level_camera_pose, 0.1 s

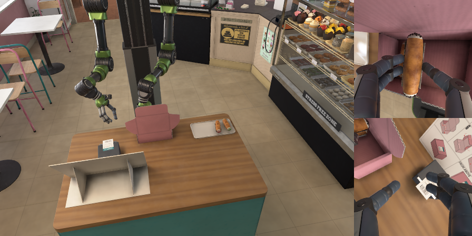R -420 930 1201, 45 76 -47, -36 -33 -88, 45, tips 0 -31 145, 12 31 147, -12 30 146. L -191 1023 1271, 42 87 -28, -91 39 -14, 29, tips 0 23 145, 12 -23 147, -12 -23 147. Base. Camera 1123, -3 62 79, 100 4 0
R395732550545576453464467412045t500500500i500500500m500500500 L452756568542587472409539486029t500500500i500500500m500500500 B500500500

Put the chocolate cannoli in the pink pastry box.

R395732550545576453464467413045m500501500 L454764568542587472409539486015t500495498i500506499m500505499
